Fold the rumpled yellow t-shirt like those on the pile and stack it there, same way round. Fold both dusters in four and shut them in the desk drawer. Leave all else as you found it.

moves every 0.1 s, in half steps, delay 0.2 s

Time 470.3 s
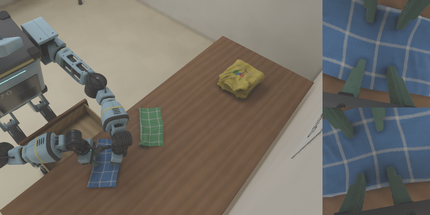C553 R433780373529596501502500400035e342734358 L453780374470596500499500600035e431714441

R500500500500500500509
hold
hold
hold
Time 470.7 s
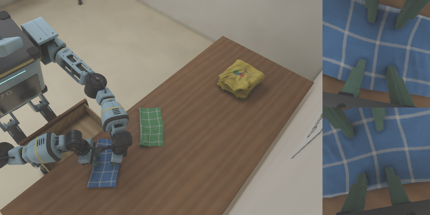C553 R433781373529596501502500400034e342734358 L453780374470596499499500600035e431714441

R500502500 L498502500
R502504500 L498506500
R502506500 L498508500
R502508500 L498508500
R502508500500500500490 L498506501500498500493
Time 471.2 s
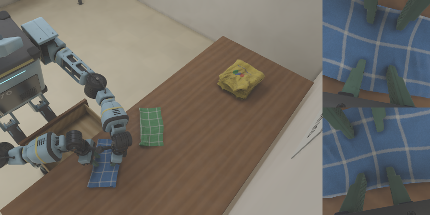C553 R433781373529596501502500400034e342734358 L452781374470596499499500600035e431715440

R502506500500500500490
R502508500 L500504502500500500497
R502510499500500500504 L498506500
L498508500
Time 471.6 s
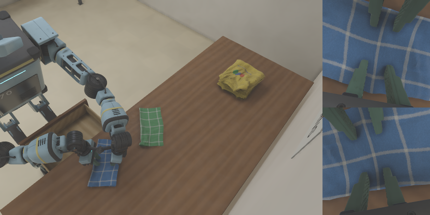C553 R434782373529596501502500400024e342734359 L452781374471596499498500600026e431715441

hold
R500508498500502500490 L500508500502500500492
R500510498500502500490
L500508500500500500500
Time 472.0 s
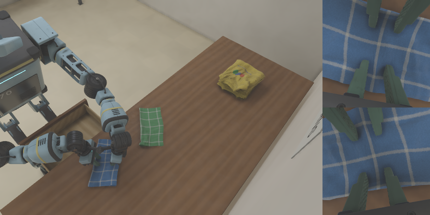C553 R434782374530595500502500400025e342734359 L452781374471596499498500600018e431715440

R499510498500500502500
R499510498500500502493 L500508500500500500493
hold
hold
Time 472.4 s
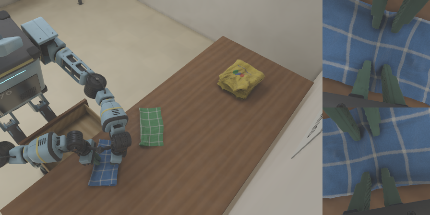C553 R434782374530595501502500400012e342734359 L452781374471596499498500600012e431715441

hold
R499510496500500502495 L500510500500500500494
L500508500500500500494
R499510498500500502504 L500508502502500500504
hold
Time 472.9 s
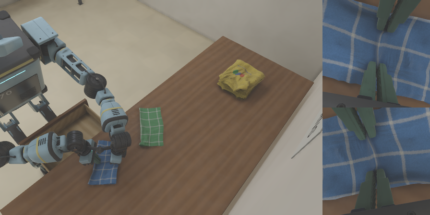C553 R434782374530595501502500400005e342734359 L452781374471596499498500600007e431715441

R499510496500500500495 L500510500500500500495
hold
L501508502
R499512498
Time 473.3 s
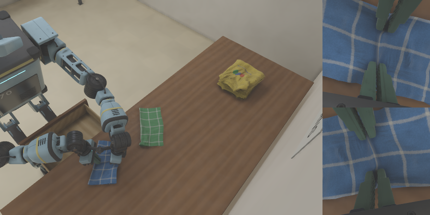C553 R434782374530595501502500400002e342734359 L452781374471596499499501600003e431715441

hold
L500510502
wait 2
R499502498 L501502502
R499492498499502504500 L501492502
R500478498 L502478500502498500500
R500464500 L500466500
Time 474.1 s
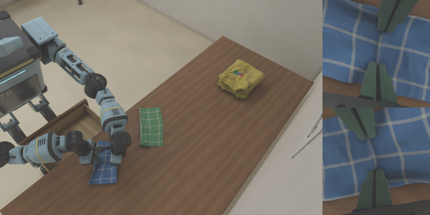C553 R434782373529596500502500400002e342734359 L452781374471596500498500600003e432715442

R498460500 L500462500
R498462500501500502500 L502462500
R500462500 L500462498
R502460500 L500462498
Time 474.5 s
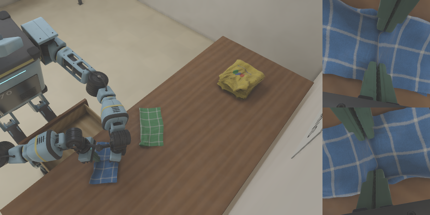C553 R434775373529596500501500400002e343731357 L452774374471596500498500600003e434712443

R500462500 L500460500
R500462500 L500462500
R500462502 L500462500
R500462502 L500460500
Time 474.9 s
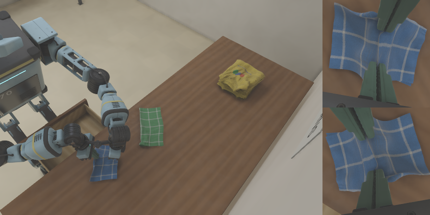C553 R434766373528596500501500400002e345727356 L452765374471596500498500600003e436708444

R500462500 L500462500
R498462500 L500462502
R496464501500496500500 L497464503500498502500
R491464502500492500500 L492466506501494502500
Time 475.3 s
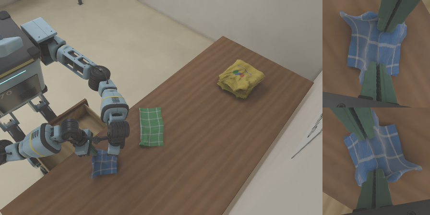C553 R434756373528596500501500400002e346724356 L452755374471596500498500600003e437704445

R487466501500488500500 L488466507502488500500
R484468500500486500500 L484466508500484500500
R483470502500484500500 L483468512500484500500
R483472504500484502500 L483472512500484500500
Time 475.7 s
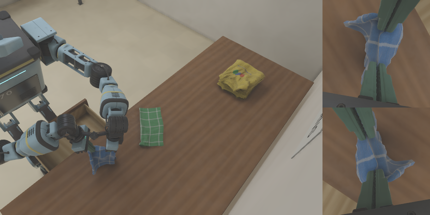C553 R432749374528596502508500400002e346722353 L450749375471596498491499600003e440702449

R485476503500486502500 L485476511500486500500
R489484502500490500500 L488484507500490500500
R494492501 L495492503
hold
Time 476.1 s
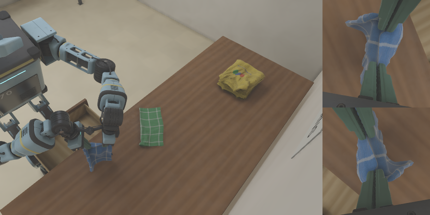C553 R428743374528596505520500402002e345720351 L446742378471596494480500598003e443702455

L500500500
hold
hold
hold
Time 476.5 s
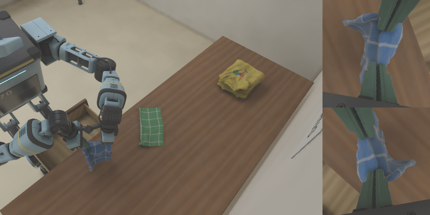C553 R428743374528596506520500402002e345720351 L445742378471596494479499598003e443702455

hold
hold
hold
hold
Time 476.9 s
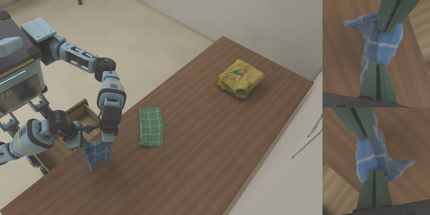C553 R428743374528596506520500402002e345720351 L445742378471596494479499598003e443702455

hold
hold
hold
hold
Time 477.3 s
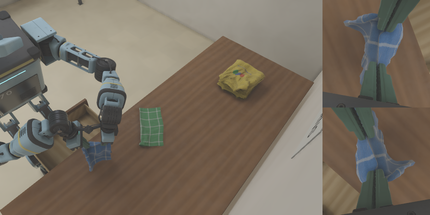C553 R428743374528596506520500402002e345720351 L445742378471596494479499598003e443702455

hold
R491500502500496500500 L491498504500496500500
R481500504500492500500e489502485 L480498507500492500500
R470498505500490500500 L469498511500490500500
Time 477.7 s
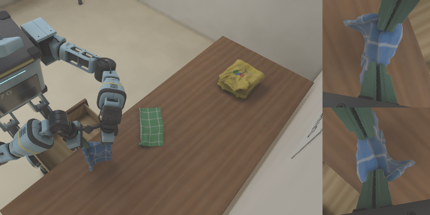C553 R428743374528596506521500402002e344720350 L445742378471596494478499598003e443702456

R461496507500488502500 L459498515500488500500
R457498508500486502500 L455496516500486500500
R459498509500486500500e476504473 L455498518501486502500
R459498509502486500500e473494467 L455498516501486502500
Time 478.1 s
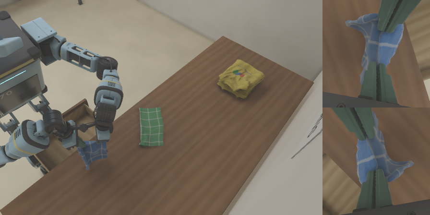C553 R421743376527596508528500404002e340723346 L438742381472596492471500596003e445704461

R459498509502486500500e474496471 L455496514500486500500
R459496509500486500500e476494473 L455496516500486500500
R459498509500486502500e474488471 L455498518500486500500
R459498509500486502500e475492475 L455498516500486500500
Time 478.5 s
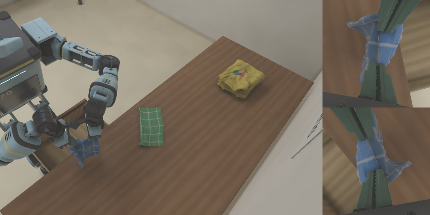C553 R412742377527596511538500408002e334722339 L427741384473596489461500592003e446706466

R459502509500486500500 L457500516500486500500
R458504510500486500500 L457504516500486502500
R460504511500486500500e476498480 L457504516500488500500
R462506511498488500500e476486473 L456506518500488500500
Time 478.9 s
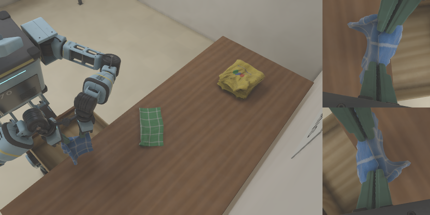C553 R401742380525596514549500413002e329722335 L416741388475596485450500587003e447707469

R462506511498488500500e476492480 L457508516498488500500
R462508511500488500500e478504488 L457508516498488500500
R462508511500490500500 L456506518500488500500
R460510511498488500500 L456508518500488500500
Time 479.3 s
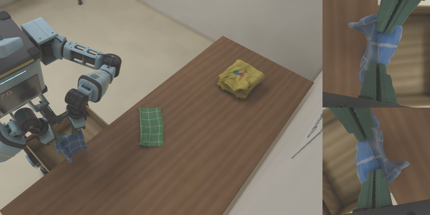C553 R393743382525596515557499418002e323721331 L407743392477596482442501582003e447709471

R460508511498488500500 L457508516499488498500
R462508511498488500500 L457508516499486498500
R462508511498488500500 L458508519500486500500
R462508513498488500500 L458508519500488500500
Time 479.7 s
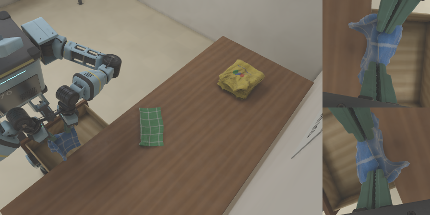C553 R385745385524596516563497422002e318723329 L398744395480596479436503576003e447711471

R462510511498490500500 L457508516498488500500
R465514510500490500500 L461512515499488498500
R471520509500490500500 L468520515500490498500
R480530507498494500500 L479530511498494500500
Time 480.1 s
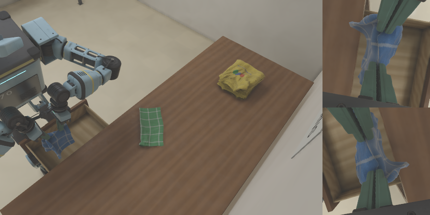C553 R377747387523596517569496428002e314725328 L389746399482596476428504570003e446713470

R488538505497498497500 L488538507498496500500
R495544503 L495544505499498498500
R496546501499502498500 L495546503
R496548501499502498500 L497548503499500498500
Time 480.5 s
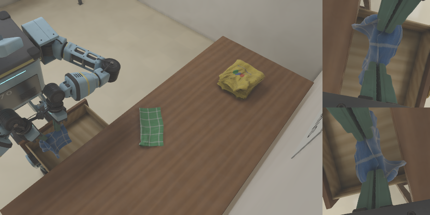C553 R373754389524596517572494430002e309729328 L385753401484596475425505566003e444718471

R497548503 L497548503497498497500
R498546501497500497500 L497546503
R498548500 L500546502499498498500
R503546497497502497500 L503548497497498497500
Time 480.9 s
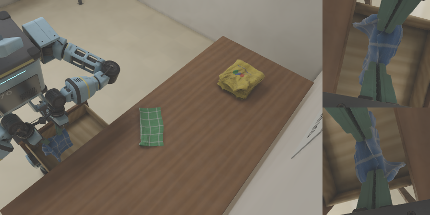C553 R372765389525596515571493430002e305734329 L384764402486595473425508566003e442724473

R508544494497502497500e485524511 L508546494497498495500
R513540487497502497500e485522511 L515540487497498495500
R519534480495502495500 L521534482497500497500
R527526474495502495500 L527526476495498497500
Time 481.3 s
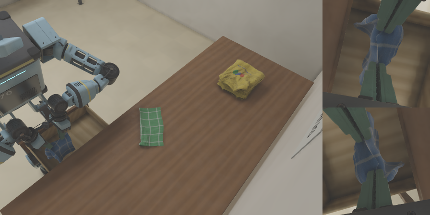C553 R373775388528595513570489429002e302739331 L385774401489595471425511565003e441729475

R529518472497502497500 L531518473495498495500
R527512476497502497500 L527512476
R519508482 L519506482499498498500
R509504490 L511502490
